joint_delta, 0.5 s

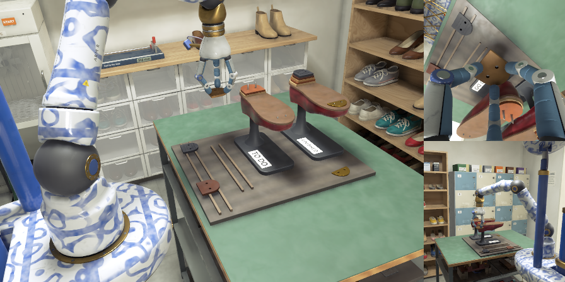R joints -57 29 -29 81 15 73 18, 462 306 197, 0 1 -100, 99 16 1, 40, tips 0 -28 147, 24 13 147, -25 14 147. Torso joints 531. Base. Camera 153 -591 566, 26 83 -50, 94 -34 -7

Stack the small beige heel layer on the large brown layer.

R591508589398454576105485t500510496i487493494m514493495 B500500500
